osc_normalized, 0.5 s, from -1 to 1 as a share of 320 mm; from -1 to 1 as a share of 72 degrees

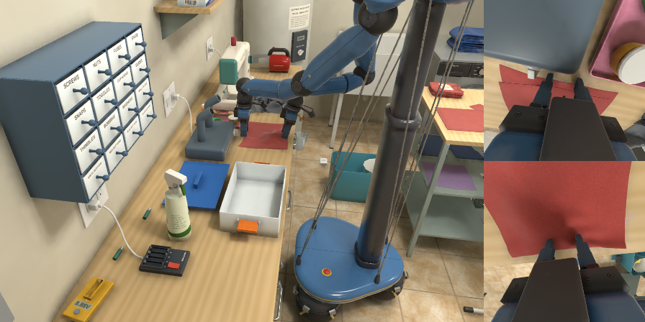R 341 -91 16, 21 1 -98, 5 -100 0, 43. L 529 -82 14, 0 0 -100, 5 -100 0, 43. Base. Camera 271 1453 884, 14 -82 -55, -99 -17 0

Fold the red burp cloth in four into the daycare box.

[0.001, 0.000, 0.003, -0.001, 0.002, 0.000, 0.49, -0.003, 0.000, -0.002, -0.001, 0.002, -0.003, 0.67, 0.000, 0.000, 0.000]
